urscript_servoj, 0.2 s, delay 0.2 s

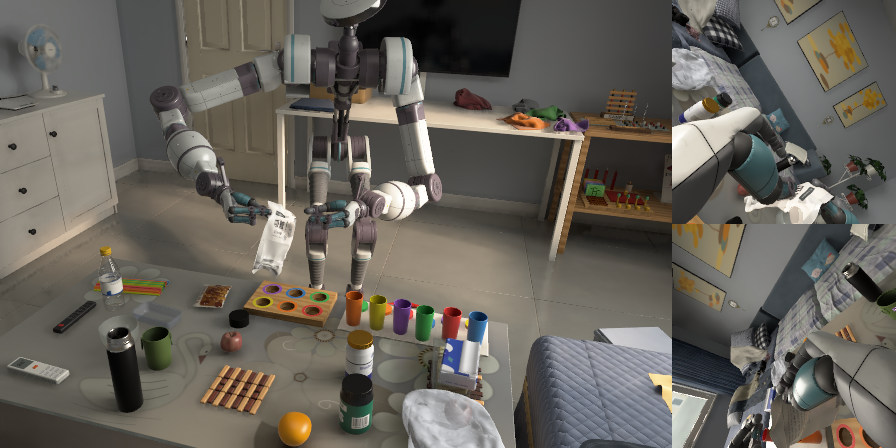R joints 66 73 -63 106 44 11 120, 718 -274 361, 25 96 -7, 93 -26 -25, 0, tips 10 53 152, 26 60 154, 9 56 78. L joints 44 17 -36 106 28 -14 84, 702 -135 346, 20 -98 2, -98 -19 3, 23, tips 21 -28 153, 23 -88 155, 9 -54 92. Torso joints 347. Camera 2145 -167 967, -91 7 -41, 6 100 3
servoj([1.1568, 1.2660, -1.1031, 1.8537, 0.7633, 0.1931, 2.1026]) # right
rq_move(255) # right
set_thumb([0.010, 0.053, 0.152]) # right
set_index([0.026, 0.060, 0.154]) # right
set_middle([0.009, 0.056, 0.078]) # right
servoj([0.7607, 0.2897, -0.6296, 1.8479, 0.4939, -0.2467, 1.4716]) # left
rq_move(206) # left
set_thumb([0.021, -0.028, 0.153]) # left
set_index([0.023, -0.088, 0.155]) # left
set_middle([0.009, -0.054, 0.092]) # left
set_torso([0.347])

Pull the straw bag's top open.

rq_move(254) # right
set_thumb([0.023, 0.068, 0.148]) # right
set_index([0.028, 0.046, 0.148]) # right
servoj([0.5991, 0.1544, -0.5691, 1.7385, 0.3103, 0.1223, 1.3117]) # left
set_thumb([0.022, -0.028, 0.153]) # left
set_middle([0.009, -0.055, 0.093]) # left
